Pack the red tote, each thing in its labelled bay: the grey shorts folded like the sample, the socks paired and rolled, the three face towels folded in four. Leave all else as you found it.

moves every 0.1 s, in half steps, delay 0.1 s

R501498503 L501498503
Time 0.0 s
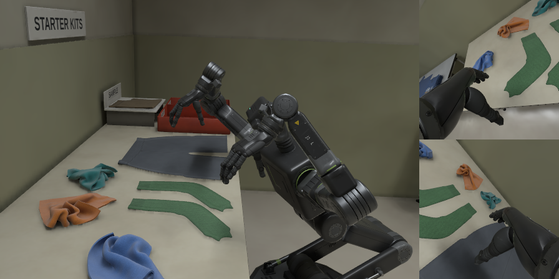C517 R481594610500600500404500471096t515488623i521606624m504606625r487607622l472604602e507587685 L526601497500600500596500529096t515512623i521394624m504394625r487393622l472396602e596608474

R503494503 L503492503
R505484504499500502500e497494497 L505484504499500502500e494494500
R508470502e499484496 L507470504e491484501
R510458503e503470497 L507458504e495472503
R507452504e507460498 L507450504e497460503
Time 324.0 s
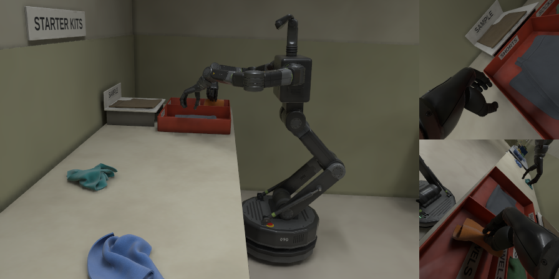C517 R512623884500600500498500400000t512536624i523551626m501551626r487548622l472549609e581583933 L476610766492600503594508467040t515481624i521426625m504426625r487425622l473423609e553562695

hold
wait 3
R503500503
R503504509
R503510518
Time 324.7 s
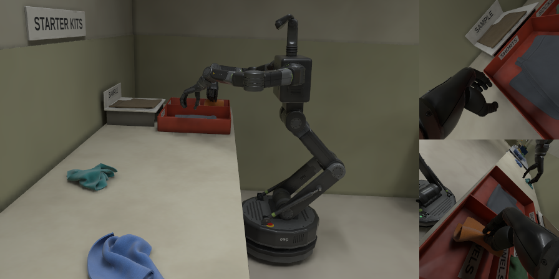C517 R512624885500600500498500400000t512536624i523551626m501551626r487548622l472549609e581583933 L476610766492600503594508467040t515481624i521426625m504426625r487425622l473423609e553562695

R501516521
R502522526
R503524528
R503526530502500501500
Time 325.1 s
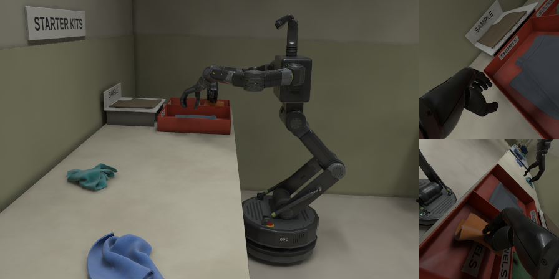C517 R512626889500600500498500400000t512536624i523551626m501551626r487548622l472549609e583583933 L476610766492600503594508467040t515481624i521426625m504426625r487425622l473423609e553562695

R503526530
R503528528504500499500
R503528528504500499500
R502530526506500500500
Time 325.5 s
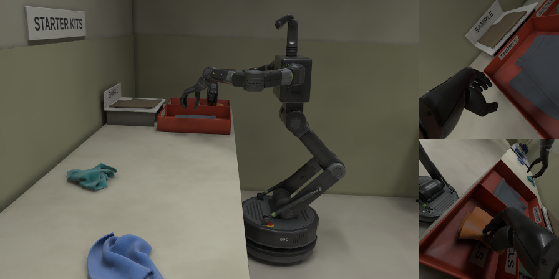C517 R512632895500600501497501400000t512536624i523551626m501551626r487548622l472549609e584584934 L476610766492600503594508467040t515481624i521426625m504426625r487425622l473423609e553562695

R503532522506500500500
R503530518506500500500
R502528513506500500500
R501522509506500500500
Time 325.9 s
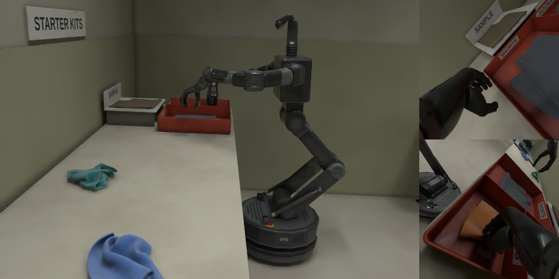C517 R512638900500600504497504400000t512536624i523551626m501551626r487548622l472549609e584585934 L476610766492600503594508467040t515481624i521426625m504426625r487425622l473423609e553562695

R503516505
R504508501
R503504499
hold
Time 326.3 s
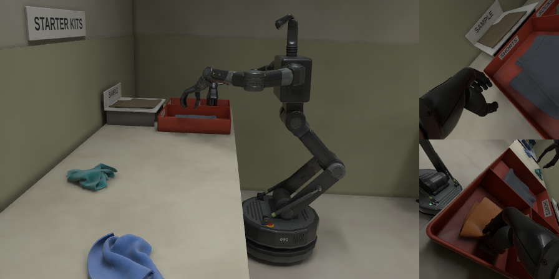C517 R512642902500600507497507400000t512536624i522550626m501551626r487548622l472549609e584586933 L476610766492600503594509467040t515481624i521426625m504426625r487425622l473423609e553562695

hold
R503496499
R503490497
R501482496498500499500
R502476494
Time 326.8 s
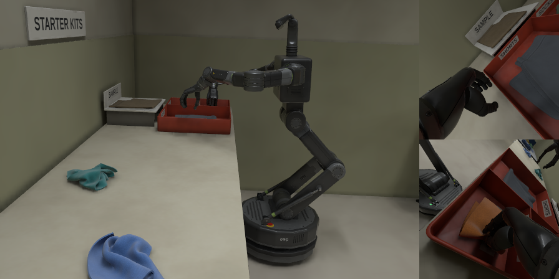C517 R512641902500600507498507400000t513536624i522550626m501551626r487548622l472549609e584586933 L476610766492600503594508467040t515481624i521426625m504426625r487425622l473423609e553562695

R502470494496500501500
R502466492
R501462492496500501500
R499458489496500501500e499486504
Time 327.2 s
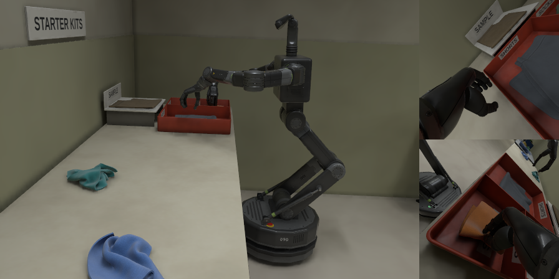C517 R512636901500600504498504400000t512536624i523551626m501551626r487548622l472549609e585585934 L476610766492600503594508467040t515481624i521426625m504426625r487425622l473423609e553562695

R502456488494500500500e501486504
R503452484494500500500e499484504
R502448482
R500444479
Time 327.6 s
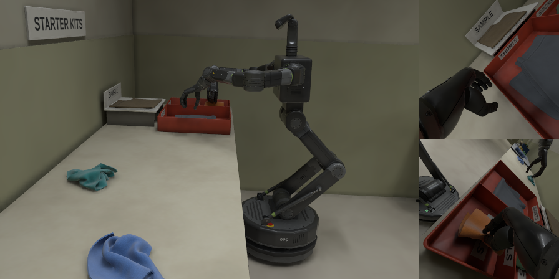C517 R512629899500600501498501400000t512536624i523551626m501551626r487548622l472549609e584582935 L476610766492600503594508467040t515481624i521426625m504426625r487425622l473423609e553562695

R500442475
R501438471
R500434468
R500434466
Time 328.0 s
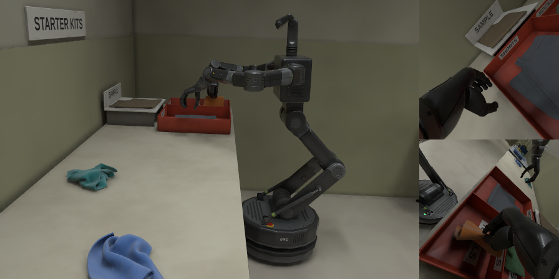C517 R512617894500600500497500400000t512536624i523551626m501551626r487548622l472549609e583580935 L476610766492600503594508467040t515481624i521426625m504426625r487425622l473423609e553562695

R502436463
R502438461
R502440456
R501444452
